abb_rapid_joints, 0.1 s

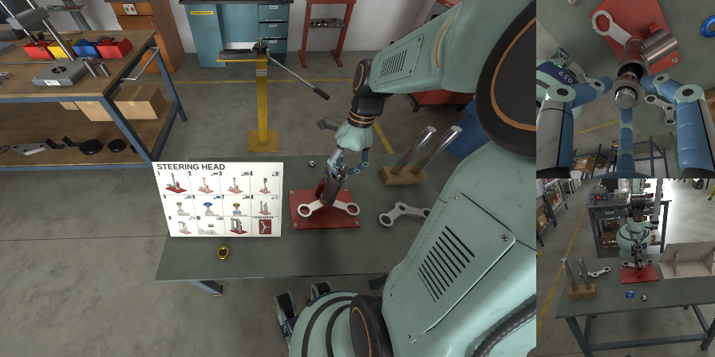R joints 18 6 110 3 64 56, 353 -115 282, -14 4 -99, 25 -97 -8, 37, tips 0 -26 146, 24 14 146, -23 13 146. Torso joints 255. Base. Camera 45 192 734, 57 -14 -81, -24 -97 0
MoveAbsJ [18.2,5.7,109.9,3.0,64.2,55.6], vmax, fine, tool0;
g_MoveTo 37.1;
Set_thumb [0.0,-25.7,146.4];
Set_index [23.6,14.1,146.2];
Set_middle [-22.8,13.4,145.9];
Set_torso [255.4];
Set_base [0.0,0.0,0.0];

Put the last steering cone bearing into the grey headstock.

MoveAbsJ [18.1,7.0,111.3,3.0,61.4,55.6], vmax, fine, tool0;
g_MoveTo 22.1;
Set_thumb [0.0,-12.8,141.4];
Set_index [6.9,3.5,138.5];
Set_middle [-8.1,4.6,139.1];
Set_base [0.1,-0.1,0.0];
